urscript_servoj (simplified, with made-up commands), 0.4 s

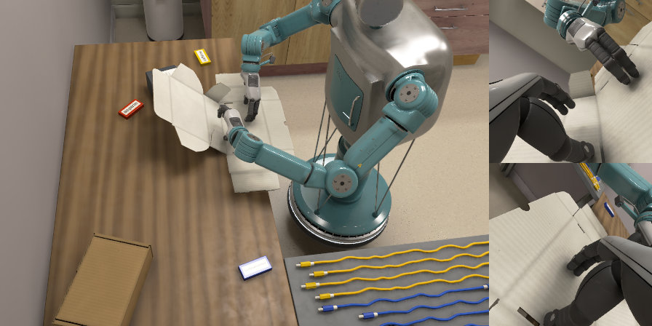R joints 42 37 -35 124 61 -80 -27, 452 -113 798, 18 -2 -98, 19 98 1, 70, tips 15 4 124, 21 89 125, 4 89 126. L joints 57 15 -38 80 93 -63 -70, 565 -30 833, 17 -53 -83, 12 85 -52, 58, tips 16 -11 125, 22 -84 125, 4 -85 125. Torso joints 187. Base. Camera 904 928 1940, -25 -57 -79, -94 33 6
right: servoj([0.7405, 0.6390, -0.6096, 2.1689, 1.0565, -1.3967, -0.4705])
right: rq_move(69)
right: set_thumb([0.015, 0.004, 0.124])
right: set_index([0.021, 0.089, 0.125])
right: set_middle([0.004, 0.089, 0.126])
left: servoj([0.9987, 0.2652, -0.6686, 1.3923, 1.6149, -1.0971, -1.2299])
left: rq_move(100)
left: set_thumb([0.016, -0.011, 0.125])
left: set_index([0.022, -0.084, 0.125])
left: set_middle([0.004, -0.085, 0.125])
set_torso([0.187])
set_base([0.000, 0.000, 0.0000])

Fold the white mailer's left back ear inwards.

right: servoj([0.7574, 0.6366, -0.6161, 2.1756, 1.0584, -1.4232, -0.4553])
right: rq_move(70)
right: set_thumb([0.016, 0.005, 0.124])
right: set_index([0.023, 0.092, 0.125])
left: servoj([1.1310, 0.3484, -0.7311, 1.4120, 1.5888, -1.2974, -1.0930])
left: rq_move(97)
left: set_thumb([0.016, -0.010, 0.124])
left: set_index([0.022, -0.084, 0.126])
set_base([0.000, 0.000, 0.0003])
